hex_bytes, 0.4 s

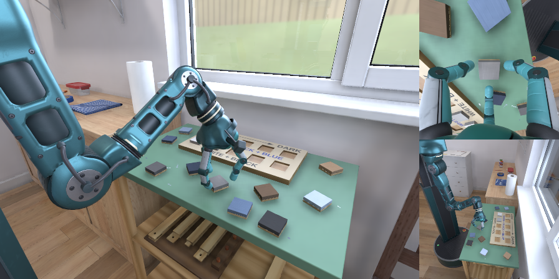R 15 314 470, 0 100 0, -100 0 2, 64, tips 0 -40 153, 35 20 152, -35 20 153. Base. Camera 1107, -1 41 91, 100 1 0

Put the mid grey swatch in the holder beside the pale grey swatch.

80280289F800800800915800800800800800800800800800800800800
